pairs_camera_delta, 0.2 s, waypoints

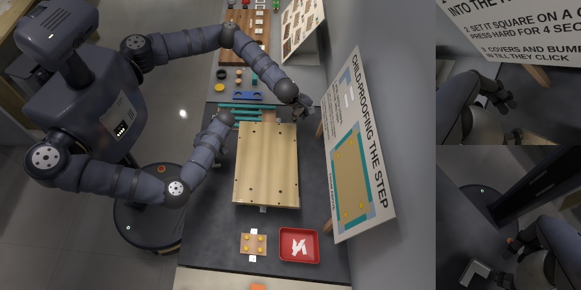R -38 39 1131, 20 46 86, -97 19 13, 7, tips 15 30 125, 16 62 126, 6 43 75, -10 40 66, -21 39 60. L 314 -105 1091, 2 59 81, -78 51 -35, 26, tips 15 -26 124, 24 -68 125, 6 -68 125, -10 -40 66, -21 -39 59. Base. Camera 1035, -7 -53 -85

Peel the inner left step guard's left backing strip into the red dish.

R: position x=+8 y=+3 z=+2 rotation rx=+0.1 ry=-0.3 rz=+0.2 grip=-1 thumb thumb_x=+0 thumb_y=+0 thumb_z=+0 index index_x=+0 index_y=+0 index_z=+0 middle middle_x=-1 middle_y=+0 middle_z=+0 ring ring_x=+0 ring_y=+0 ring_z=+0 little little_x=+0 little_y=+0 little_z=+0 | L: position x=+0 y=+18 z=+24 rotation rx=+1.8 ry=-0.4 rz=+0.2 grip=+15 thumb thumb_x=+7 thumb_y=+16 thumb_z=+3 index index_x=+1 index_y=-1 index_z=+0 middle middle_x=+0 middle_y=+0 middle_z=+0 ring ring_x=+0 ring_y=+0 ring_z=+0 little little_x=+0 little_y=+0 little_z=+1 | base forward=+0 left=+0 turn_left=+0.0
